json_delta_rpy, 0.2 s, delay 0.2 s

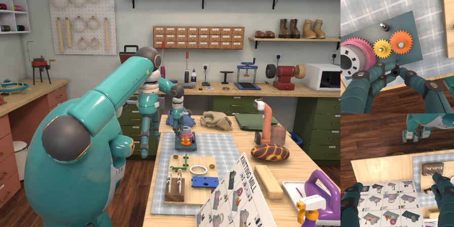R 307 -257 1218, 0 0 -100, 0 100 0, 126, tips 0 -75 146, 12 74 147, -12 74 147. L 349 435 976, 2 5 -100, -29 -96 -5, 3, tips 0 10 145, 12 -11 146, -12 -9 146. Base. Camera 435 -989 1540, -9 95 -30, 100 9 1

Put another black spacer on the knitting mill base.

{"left": {"position": {"x": 0.4, "y": 0.2, "z": -4.4}, "grip": 0.00}}
